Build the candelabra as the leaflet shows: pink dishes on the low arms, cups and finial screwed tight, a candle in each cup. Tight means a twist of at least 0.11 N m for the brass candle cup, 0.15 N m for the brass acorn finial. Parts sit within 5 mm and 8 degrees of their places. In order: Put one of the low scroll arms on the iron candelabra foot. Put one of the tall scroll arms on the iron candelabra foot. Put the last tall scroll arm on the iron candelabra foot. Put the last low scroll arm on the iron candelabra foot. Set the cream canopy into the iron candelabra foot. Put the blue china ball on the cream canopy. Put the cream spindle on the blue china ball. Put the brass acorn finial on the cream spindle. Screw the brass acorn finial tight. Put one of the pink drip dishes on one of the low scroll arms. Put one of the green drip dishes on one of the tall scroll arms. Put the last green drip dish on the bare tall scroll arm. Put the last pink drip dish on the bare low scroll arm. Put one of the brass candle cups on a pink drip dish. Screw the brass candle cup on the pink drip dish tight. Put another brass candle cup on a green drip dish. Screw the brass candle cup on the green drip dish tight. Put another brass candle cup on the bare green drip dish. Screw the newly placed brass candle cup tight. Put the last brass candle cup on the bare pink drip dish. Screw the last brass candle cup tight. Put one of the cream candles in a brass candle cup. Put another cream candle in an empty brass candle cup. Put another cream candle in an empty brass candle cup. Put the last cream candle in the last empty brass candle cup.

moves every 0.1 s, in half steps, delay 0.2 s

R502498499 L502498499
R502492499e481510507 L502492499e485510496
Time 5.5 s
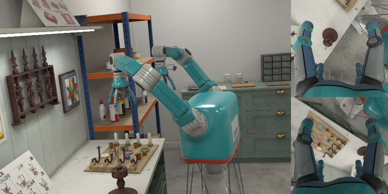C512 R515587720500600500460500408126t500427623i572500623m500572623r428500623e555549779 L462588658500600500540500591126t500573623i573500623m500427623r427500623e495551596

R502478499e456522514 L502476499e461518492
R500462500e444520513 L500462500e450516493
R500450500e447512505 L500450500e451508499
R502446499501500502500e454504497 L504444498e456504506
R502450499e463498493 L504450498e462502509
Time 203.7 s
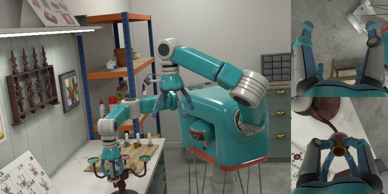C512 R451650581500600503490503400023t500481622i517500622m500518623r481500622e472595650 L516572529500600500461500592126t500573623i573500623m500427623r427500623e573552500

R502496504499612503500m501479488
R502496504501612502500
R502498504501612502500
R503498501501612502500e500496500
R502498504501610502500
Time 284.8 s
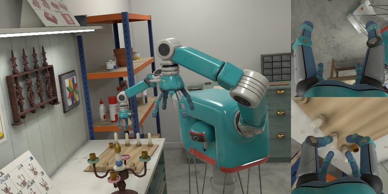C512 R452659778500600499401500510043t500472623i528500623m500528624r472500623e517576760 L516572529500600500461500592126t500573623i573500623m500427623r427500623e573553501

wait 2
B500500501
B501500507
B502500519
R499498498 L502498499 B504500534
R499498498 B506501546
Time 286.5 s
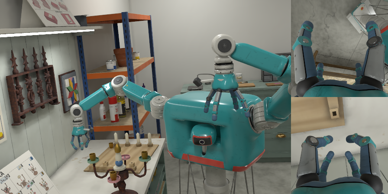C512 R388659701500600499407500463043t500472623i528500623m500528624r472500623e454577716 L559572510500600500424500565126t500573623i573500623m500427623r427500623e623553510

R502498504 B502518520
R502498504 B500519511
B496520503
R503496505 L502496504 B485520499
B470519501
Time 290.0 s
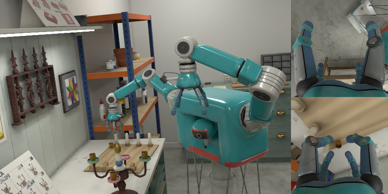C512 R435659772500600500400500496043t500472623i528500623m500528624r472500623e501576763 L531572534500600500449500586126t500573623i573500623m500427623r427500623e592553514

R487516515 B500500500
R471538532
R455560546500502500500
R449570551
R464566540
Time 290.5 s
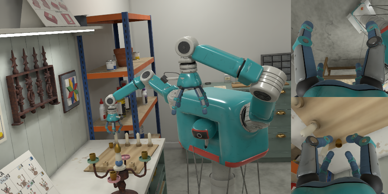C512 R431663775500600500400500496043t500472623i528500623m500528624r472500623e496579761 L532572534500600500449500586126t500573623i573500623m500427623r427500623e592553514

R482552522
R494528510
R499506503
hold
hold
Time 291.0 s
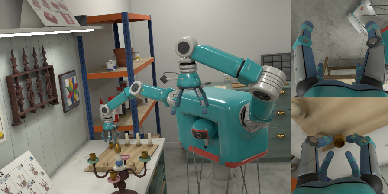C512 R423679783500600500400500497043t500472623i528500623m500528624r472500623e482592754 L531572534500600500449500586126t500573623i573500623m500427623r427500623e592553514

hold
hold
hold
R501496502
hold
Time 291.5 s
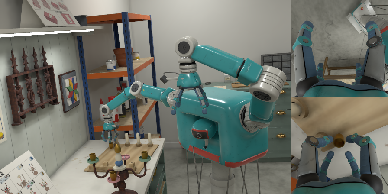C512 R423679783500600500400500497043t500472623i528500623m500528624r472500623e482592754 L531572534500600500449500586126t500573623i573500623m500427623r427500623e592553514

R503498501
hold
hold
R503512501
R502528499t500504500i496500500m500495500r505500500
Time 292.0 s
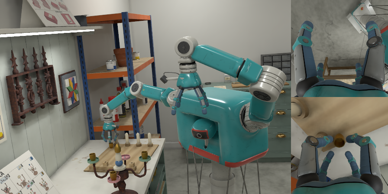C512 R423679783500600500400500497043t500472623i528500623m500528624r472500623e482592754 L531572534500600500449500586126t500573623i573500623m500427623r427500623e592553514

R502532499t500512500i488500500m500487500r512500500
R500528500
R500514500t500504498i494500498m500493497r507500497
Rt500507496i487500494m500486493r514500493
Rt500513493i481500489m500479488r520500489
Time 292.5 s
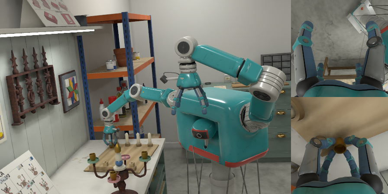C512 R424685783500600500400500497026t500481623i520500623m500520624r480500624e480596753 L531572534500600500449500586126t500573623i573500623m500427623r427500623e592553514

Rt500514493i479500489m500479488r521500489
Rm500479489
hold
R500492500
R501470497500494500500
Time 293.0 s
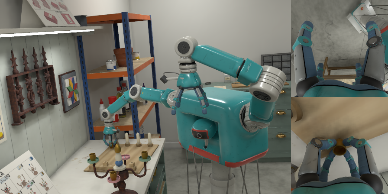C512 R424686783500600500400500497023t500482622i518500622m500518622r482500622e480596753 L531572534500600500449500586126t500573623i573500623m500427623r427500623e592553514

R506448488500484500500
R516448455500462500500
R524456420500440500500
R528462396500422500500
R530466386500412500500
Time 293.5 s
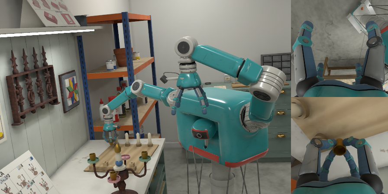C512 R426677776500600500403500477023t500482622i518500622m500518622r482500622e487585757 L531572534500600500449500586126t500573623i573500623m500427623r427500623e592553514

R531468385500406500500
R530468390500402500500
R528470396500402500500
R527472398500404500500
R528472400500404500500
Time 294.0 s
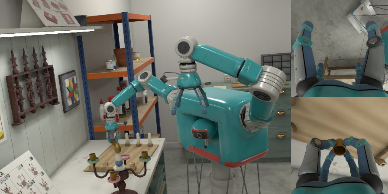C512 R433668746500600500454500411023t500482622i518500622m500518622r482500622e496578761 L531572534500600500449500586126t500573623i573500623m500427623r427500623e592553514

R528472405500404500500
R527474407500404500500
R524474406500404500500
R524474406500404500500
R525474408502404499500
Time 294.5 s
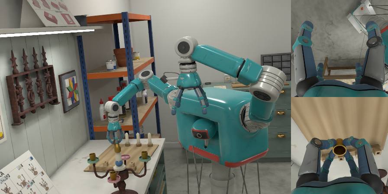C512 R440662722499600500534500406023t500482622i518500622m500518622r482500622e495577760 L531572534500600500449500586126t500573623i573500623m500427623r427500623e592553514

R527472407502402499500
R527472407499402498500
R526474406500404500500e454504464
R525472404500404500500e450502455
R526470401500404500500i480499489m500480489r520499489e446504448
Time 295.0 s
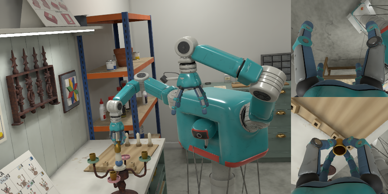C512 R447654694500600500598500479023t500482622i518500622m500518622r482500622e483580752 L531572534500600500449500586126t500573623i573500623m500427623r427500623e592553514

R529470398500404500500i480499489r520499489e444504438
R529470393500404500500i480499489r520499489e442500426
R529468389500404500500i480499489r520499489
R530466386500408500500i480499489r520499489
R531468388498416501500i480499489r520499489
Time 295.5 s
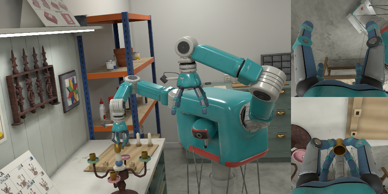C512 R453648669500600500582500558023t500482622i518500622m500518622r482500622e471580738 L531572534500600500449500586126t500573623i573500623m500427623r427500623e592553514

R525484413497434499500i480499489r520498489
R516506446500458500500i480498489r520498489
R508512476500478500500i480498489m500480490r520498490
R504506494i480498489r520498490
Ri480498489r520498490
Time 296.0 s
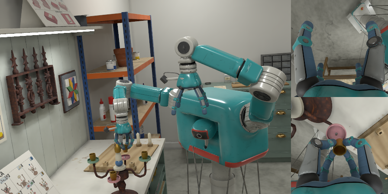C512 R460643643500600500527500596023t500482622i518500622m500518622r482500622e460582716 L531572534500600500449500586126t500573623i573500623m500427623r427500623e592553514

Ri480498489r520498489
Ri480498489r520498489
R498498501498500501500i480498489r520498489
R495502498496500502500i480498489r520498489
R494504496496500500500i480498489r520498489
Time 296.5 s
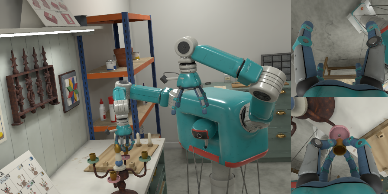C512 R460645642500600500524500597023t500482622i518500622m500518622r482500622e459582715 L531572534500600500449500586126t500573623i573500623m500427623r427500623e592553514

R494504496i480498489r520498489
R495504498498500501500i480498489r520498489
R497506499i480498489r520498489
R500506500i480498489r520498489
R503506501i480498489r520498489
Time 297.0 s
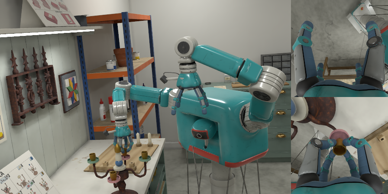C512 R458646641499600497524503597023t500482622i518500622m500518622r482500622e459584716 L531572534500600500449500586126t500573623i573500623m500427623r427500623e592553514

R503504501i480498489r520498489
R503504501i480498489r520498489
R500504500i480498489r520498489
R500502500t500513493i480498489r520498489
Ri480498489r520498489
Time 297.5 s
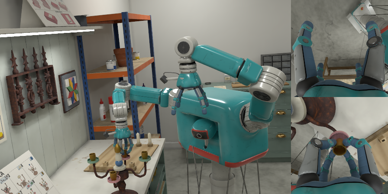C512 R458649641499600497524503597023t500482622i518500622m500518622r482500622e459585715 L531572534500600500449500586126t500573623i573500623m500427623r427500623e592553514

Ri480498489r520498489
Ri480498489r520498489
R501498502500510500500i480498490r520498490
R501500502499550498500t500513494i481498490m500481490r519497490e501494497
R501500502498590496500i481497490r519497490
